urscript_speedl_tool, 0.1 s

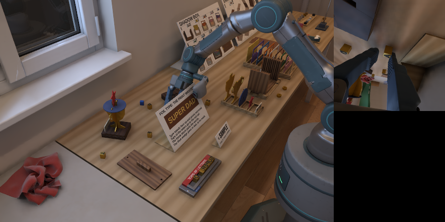R 23 761 1015, -36 81 -46, 78 -2 -63, 28. Base. Camera 785, -1 60 80, 100 1 0

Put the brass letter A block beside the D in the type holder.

speedl(in_tool([-0.002, 0.005, 0.003, -0.02, -0.01, 0.01]), a=5)
rq_move(255)
set_base([0.000, 0.000, 0.00])
